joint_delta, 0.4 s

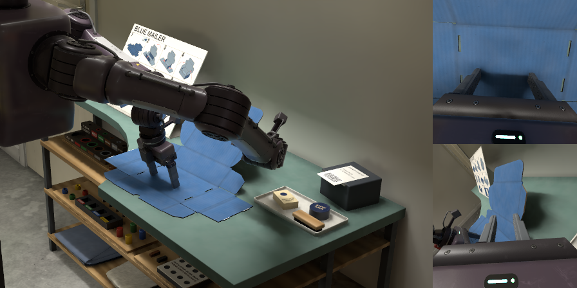R joints 76 58 -114 84 13 36 104, 594 -164 152, 40 87 -28, 72 -49 -49, 30. L joints 78 15 -108 91 -65 -27 165, 467 17 17, 27 0 -96, 1 -100 0, 90. Torso joints 782. Base. Camera -608 -1423 901, 60 69 -40, 76 -65 3

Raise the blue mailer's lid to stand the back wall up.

R501506500499498509499500 L494498495493509502489501 B500500500
